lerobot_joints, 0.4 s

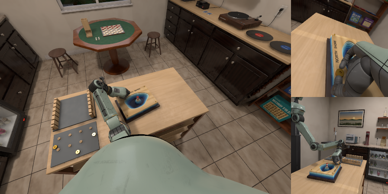R joints -24 30 78 -44 -109 105, 675 94 65, 24 -5 -97, -4 -100 5, 13, tips 22 34 128, 24 77 130, 8 54 76, -13 52 68. Torso joints 625. Base. Camera 103 -10 796, 59 -9 -81, -15 -99 0
{"j1.pos": -23.6, "j2.pos": 30.3, "j3.pos": 77.9, "j4.pos": -44.1, "j5.pos": -109.5, "j6.pos": 105.5, "grip.pos": 11, "thumb_x.pos": 22.0, "thumb_y.pos": 33.6, "thumb_z.pos": 128.3, "index_x.pos": 23.6, "index_y.pos": 77.0, "index_z.pos": 130.3, "middle_x.pos": 8.0, "middle_y.pos": 54.3, "middle_z.pos": 75.8, "ring_x.pos": -13.5, "ring_y.pos": 51.9, "ring_z.pos": 67.6, "t1.pos": 624.5, "forward.pos": 0.0, "left.pos": 0.0, "turn_left.pos": 0.0}

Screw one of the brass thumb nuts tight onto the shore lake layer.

{"j1.pos": -20.5, "j2.pos": 20.1, "j3.pos": 94.7, "j4.pos": -37.1, "j5.pos": -94.0, "j6.pos": 76.0, "grip.pos": 14, "thumb_x.pos": 22.0, "thumb_y.pos": 30.9, "thumb_z.pos": 128.4, "index_x.pos": 22.6, "index_y.pos": 80.7, "index_z.pos": 130.6, "middle_x.pos": 8.0, "middle_y.pos": 54.1, "middle_z.pos": 83.8, "ring_x.pos": -13.5, "ring_y.pos": 48.6, "ring_z.pos": 76.5, "t1.pos": 624.5, "forward.pos": 0.0, "left.pos": 0.0, "turn_left.pos": 0.0}
